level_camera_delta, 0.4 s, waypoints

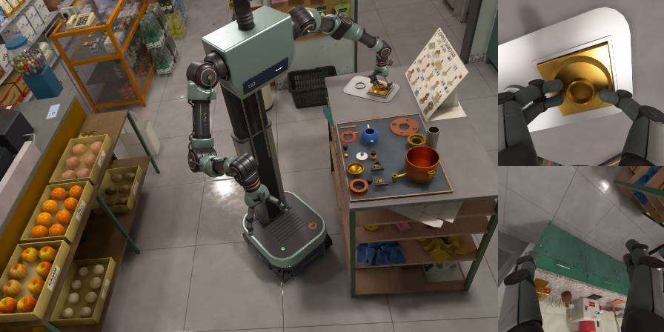R -151 1126 837, 17 96 -24, 81 0 59, 126, tips 0 -75 146, 12 74 147, -12 74 147. L 473 1377 1832, 0 100 0, 55 0 -83, 47, tips 0 33 130, 12 -31 131, -12 -31 131. Base. Camera 2268, -14 70 70, 98 19 0

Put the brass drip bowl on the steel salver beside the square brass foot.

R500500500i500500500m500500500 L500467500500500500501t500500500i500499500m500500500 B500500500
